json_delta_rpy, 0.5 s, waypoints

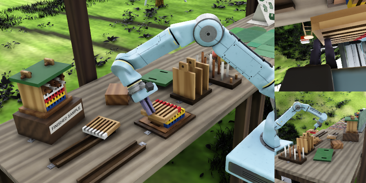R 431 348 128, -58 -3 -81, 6 -100 -1, 9. Base. Camera -295 1087 771, 64 -60 -47, -71 -70 -8

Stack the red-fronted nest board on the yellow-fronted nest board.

{"arm": {"position": {"x": 11.0, "y": -49.8, "z": -4.8}, "rotation": {"roll": -0.7, "pitch": -0.2, "yaw": -35.0}, "grip": 0.01}, "base": {"forward": 0.0, "left": -0.2, "turn_left": 0.0}}
